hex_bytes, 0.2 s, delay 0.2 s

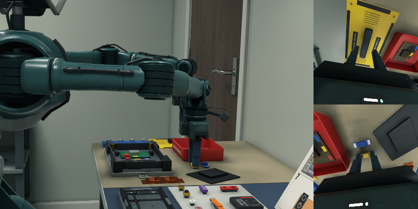R 120 352 1330, 0 100 0, 19 0 -98, 27. L 106 309 1626, -1 100 0, 20 0 -98, 41. Base. Camera 371, 0 14 99, 100 -3 0

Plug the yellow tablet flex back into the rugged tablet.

8008008008008007F2EEA800800800800800800A10800800800
